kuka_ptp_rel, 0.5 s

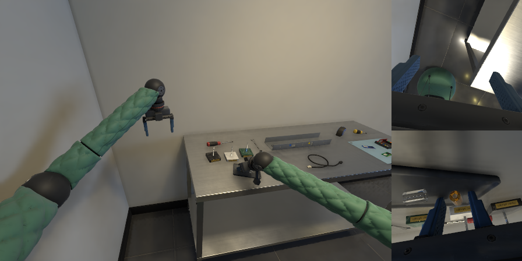R joints 10 61 -18 112 39 -58 33, 757 -507 21, 67 0 -74, 0 100 0, 36. L joints 73 7 -54 76 62 -116 56, 883 -86 264, 0 0 -100, 0 -100 0, 110. Torso joints 717. Camera 151 -35 654, 84 -27 -48, -31 -95 0

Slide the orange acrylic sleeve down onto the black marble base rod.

R: PTP_REL {A1 0.23, A2 0.28, A3 -0.23, A4 0.04, A5 0.37, A6 -0.14, A7 -0.59}
R: GRIP(0.0)
